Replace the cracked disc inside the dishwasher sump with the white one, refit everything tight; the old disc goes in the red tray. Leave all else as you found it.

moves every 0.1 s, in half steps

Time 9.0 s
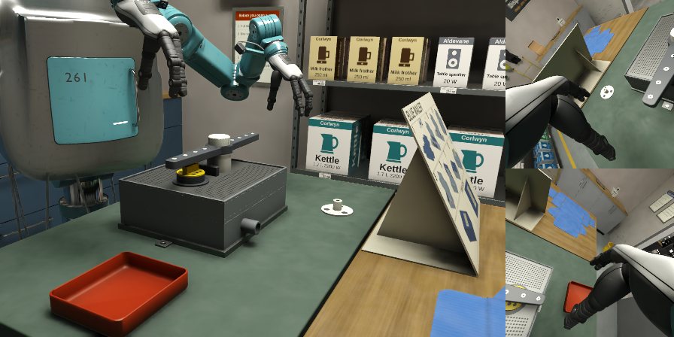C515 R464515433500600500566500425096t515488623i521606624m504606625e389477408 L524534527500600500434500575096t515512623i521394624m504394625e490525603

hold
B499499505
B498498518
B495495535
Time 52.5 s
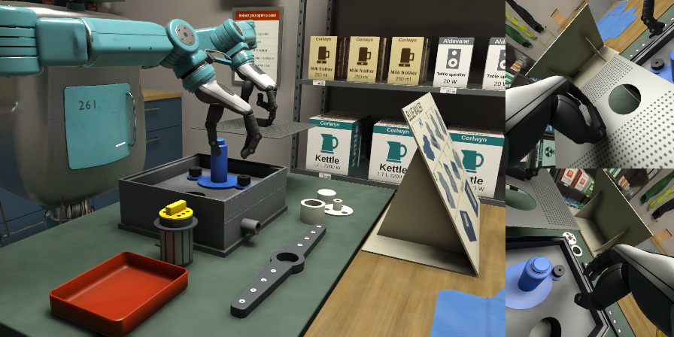C515 R494548460500600499600500505037t515521625i524573625m506573625e419500405 L508542521500600500412500547029t515484624i515425625m506455563e492490607

R531520560501474499500 L536584568
R522524543501474499500 L529594555
R515530527500476500500 L522602543
R507540513500484500500 L513604527
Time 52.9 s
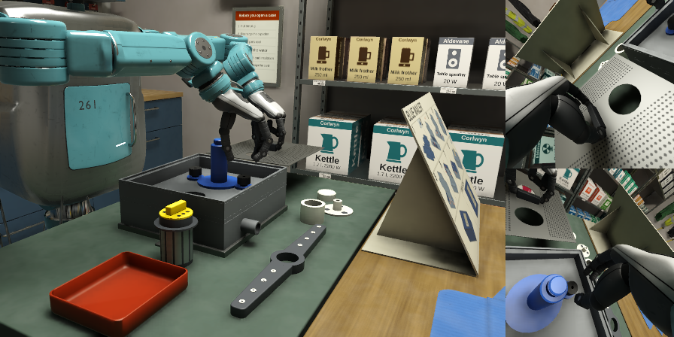C515 R498552469500600500598500521037t515521625i524573625m506573625e425503411 L514559533500600500412500547029t515484624i515425625m506455563e486500617

R501546504 L506598514e504522496
R500542500 L503582506
R500530497 L501564501
R500520500 L500544500
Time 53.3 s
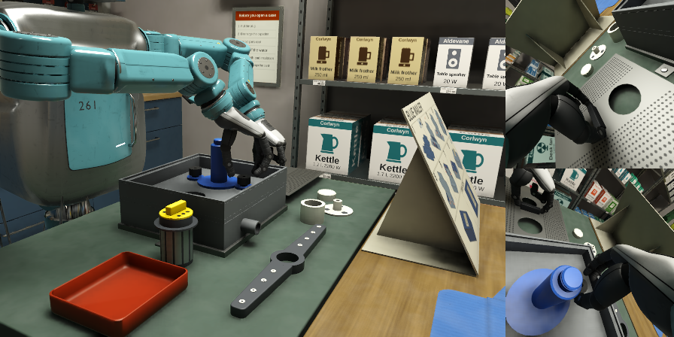C515 R499561471500600500597500526037t515521625i524573625m506573625e425508411 L516579535500600500412500547029t515484624i515425625m506455563e487504615

R500514500 L500526500
R500508500 L500512500
L500504500
hold
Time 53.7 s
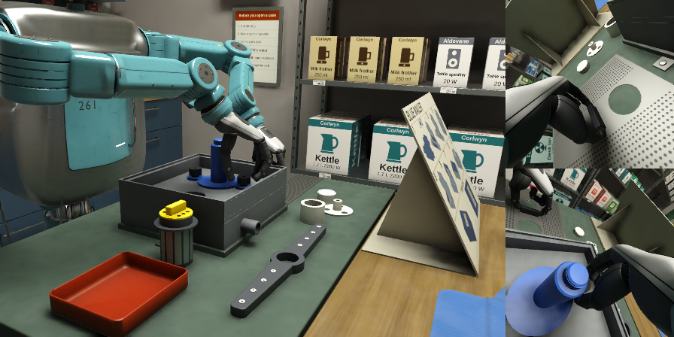C515 R499563471500600500597500526037t515521625i524573625m506573625e425509411 L516583535500600500412500547029t515484624i515425625m506455563e488506615

hold
hold
hold
R500502500
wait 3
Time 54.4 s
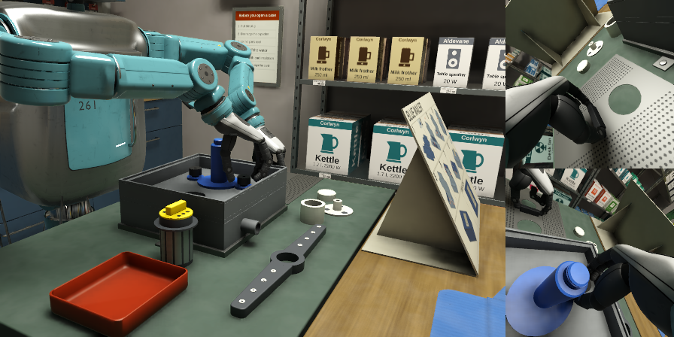C515 R499563471500600500597500526037t515521625i524573625m506573625e425509411 L516583535500600500412500547029t515484624i515425625m506455563e488506615

R500484500 L500500500t501491499i501509499
R497466497t500497500i500503500m500503500 Lt499500500i500501500
R487444487500504500500t500494500i500506500m500506500 Lt500501500i500499500
R473430473500510500500 Lt500501500i500499500
